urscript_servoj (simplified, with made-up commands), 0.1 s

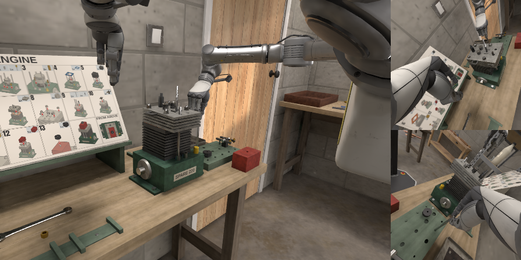R joints 73 50 -70 64 129 -76 -82, 704 -236 172, -2 7 -100, -23 97 8, 0, tips 17 40 134, 18 58 136, 7 49 67, -11 46 61. L joints 116 78 -115 129 77 -35 47, 595 193 352, 0 0 -100, -81 58 0, 14, tips 15 -31 134, 16 -74 136, 7 -47 80, -11 -43 71. Torso joints 691. Base. Camera 42 512 422, 64 -71 -29, -73 -68 6
right: servoj([1.2764, 0.8661, -1.2208, 1.1096, 2.2465, -1.3339, -1.4394])
right: rq_move(255)
right: set_thumb([0.017, 0.040, 0.134])
right: set_index([0.018, 0.058, 0.136])
right: set_middle([0.007, 0.049, 0.067])
right: set_ring([-0.011, 0.046, 0.061])
left: servoj([2.0208, 1.3548, -2.0080, 2.2514, 1.3413, -0.6041, 0.8179])
left: rq_move(221)
left: set_thumb([0.015, -0.031, 0.134])
left: set_index([0.016, -0.074, 0.136])
left: set_middle([0.007, -0.047, 0.080])
left: set_ring([-0.011, -0.043, 0.071])
set_torso([0.691])
set_base([0.000, 0.000, 0.0000])

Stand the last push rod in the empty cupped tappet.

right: servoj([1.2828, 0.9085, -1.2212, 1.1746, 2.2483, -1.2839, -1.3596])
right: set_thumb([0.017, 0.049, 0.131])
right: set_index([0.019, 0.047, 0.131])
right: set_ring([-0.011, 0.045, 0.061])
left: servoj([2.0210, 1.3554, -2.0080, 2.2524, 1.3403, -0.6043, 0.8187])
left: set_index([0.017, -0.074, 0.136])
